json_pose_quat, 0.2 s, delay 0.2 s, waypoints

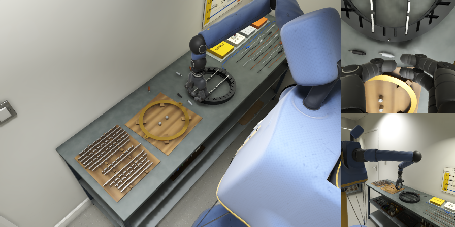R 598 -320 75, -2 0 -100, -100 3 2, 5, tips 0 -14 158, 15 13 160, -15 14 160. Camera 45 555 1233, 40 -47 -79, -76 -65 0
{"arm": {"position": [0.598, -0.320, 0.075], "rotation": [0.009, 0.695, -0.719, -0.006], "gripper": 0.005, "thumb": [0.000, -0.014, 0.158], "index": [0.015, 0.013, 0.160], "middle": [-0.015, 0.014, 0.160]}}

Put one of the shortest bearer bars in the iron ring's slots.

{"arm": {"position": [0.611, -0.220, 0.075], "rotation": [-0.002, 0.696, -0.718, 0.002], "middle": [-0.015, 0.013, 0.160]}}
